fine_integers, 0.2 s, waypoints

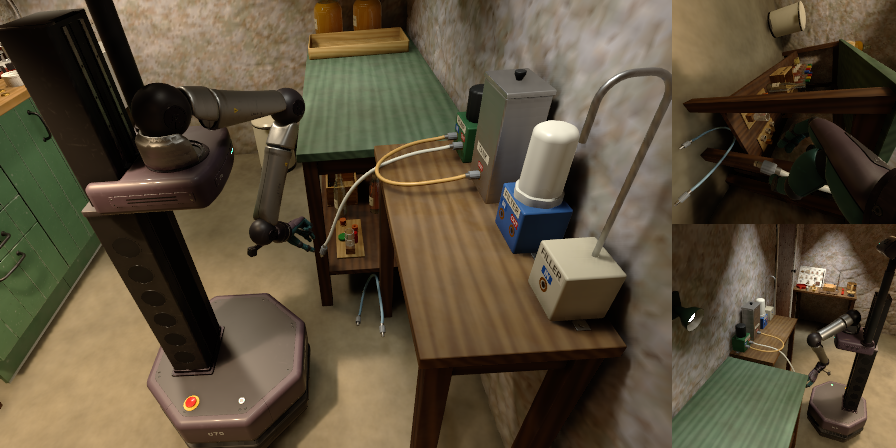R 305 192 541, 65 8 -76, -9 100 2, 41, tips 15 19 125, 23 74 126, 6 75 125, -10 40 66, -22 39 60. Base. Camera 434 -797 1402, -3 78 -62, 100 -2 -7
30504,19241,54144,-1030,24278,663,4067,1463,1873,12464,2338,7428,12568,629,7451,12520,-1012,4015,6615,-2151,3903,5952,0,0,0

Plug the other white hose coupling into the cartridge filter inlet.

32272,19377,51880,-1041,24288,663,4112,1509,1854,12422,2344,7463,12584,633,7473,12554,-1017,4019,6592,-2129,3888,5935,-4,1,0
